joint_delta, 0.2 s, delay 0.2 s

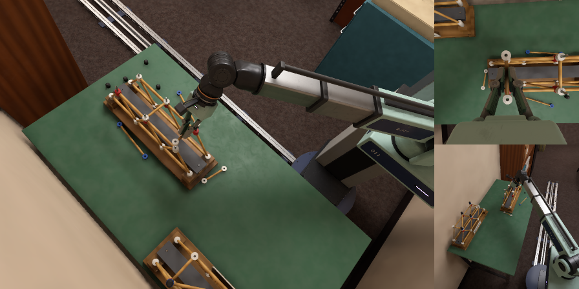R joints 51 101 149 149 24 -81 130, 642 -574 249, 52 0 -85, -1 -100 -1, 7. Torso joints 627. Base. Camera 899 -334 1012, -35 -17 -92, -68 72 12

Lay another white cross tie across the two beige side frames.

R500495499499499504499493 B500500500
